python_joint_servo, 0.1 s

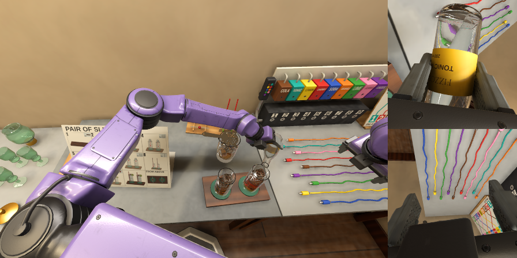R joints 148 67 36 122 -72 -101 -51, 488 -377 1115, 33 -38 -86, 76 65 0, 94. L joints 94 7 66 76 116 24 46, 557 -170 995, 19 -73 -65, -2 -67 75, 53. Torso joints 825. Base. Head 20 51. Camera 123 26 1536, 59 21 -78, 34 -94 0
right.servo_j([2.584, 1.162, 0.622, 2.124, -1.248, -1.759, -0.897])
right.gripper.move(0.094)
left.servo_j([1.640, 0.127, 1.155, 1.319, 2.023, 0.427, 0.801])
left.gripper.move(0.053)
torso.move(0.825)
base.move(0.000, 0.000, 0.000)
head.move(0.348, 0.889)

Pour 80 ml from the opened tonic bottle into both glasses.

right.servo_j([2.586, 1.163, 0.621, 2.127, -1.248, -1.761, -0.895])
left.servo_j([1.581, 0.092, 1.209, 1.203, 2.081, 0.636, 0.694])
left.gripper.move(0.043)
head.move(0.346, 0.889)
